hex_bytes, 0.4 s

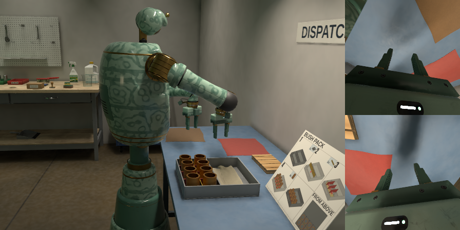R 270 513 1601, 1 100 0, -90 0 -43, 60. L 119 503 1729, 0 100 -1, 77 1 64, 51. Base. Camera 634, 0 24 97, 100 -1 0

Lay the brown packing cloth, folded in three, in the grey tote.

8008008008008008007548037FD7FF8008008008838F9D2B9C2
